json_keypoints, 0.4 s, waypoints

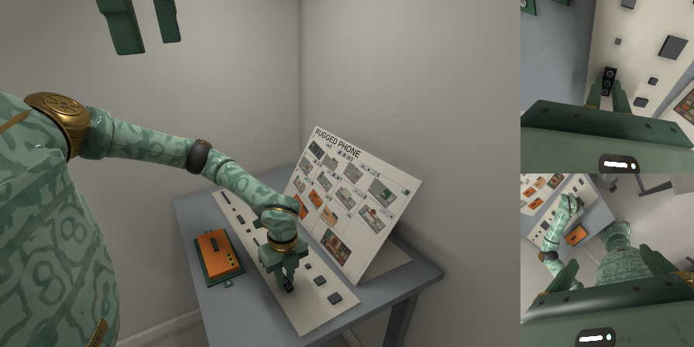R 344 54 598, 0 0 -100, 0 -100 0, 110. L 465 211 30, 0 0 -100, 90 44 0, 19. Base. Camera 448 -245 603, -4 87 -50, 100 -1 -8
{"right": {"points": [344.8, 54.3, 717.6, 344.3, 119.1, 597.5, 344.5, -10.9, 597.6]}, "left": {"points": [465.4, 211.5, 149.6, 482.7, 219.5, 29.5, 447.8, 202.6, 29.6]}, "base": [0.0, 0.0, 0.000]}

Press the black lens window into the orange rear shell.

{"right": {"points": [344.5, 54.3, 717.7, 344.1, 119.2, 597.6, 344.2, -10.8, 597.8]}, "left": {"points": [438.3, 225.9, 183.2, 452.6, 232.3, 63.1, 423.6, 218.6, 63.2]}, "base": [0.0, -0.1, 0.000]}
